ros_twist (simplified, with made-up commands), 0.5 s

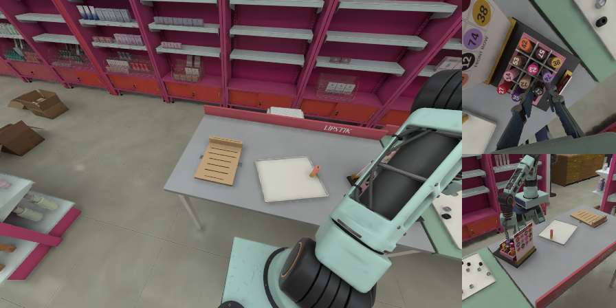R 389 -433 92, 0 -1 -100, -49 -87 1, 31. Base. Camera -5 151 672, 62 14 -77, 22 -98 0

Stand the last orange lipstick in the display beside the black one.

twist: {linear: {x: 0.013, y: 0.096, z: 0.093}, angular: {x: 0.00, y: 0.00, z: 0.00}}
gripper: {position: 0.031}
cmd_vel: {linear: {x: 0.000, y: 0.000}, angular: {z: 0.000}}
